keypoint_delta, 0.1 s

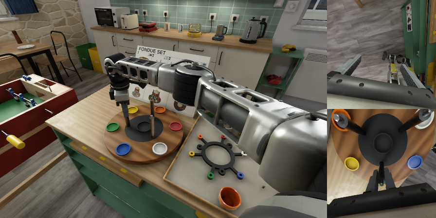R -157 399 502, 0 100 0, 22 0 -98, 17. L -436 219 -33, 0 100 0, 82 0 57, 110. Base. Head -34 37. Camera 506, 0 61 80, 100 0 0

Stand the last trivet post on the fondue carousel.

R500501499511500484485500517 L500500500 B500500500
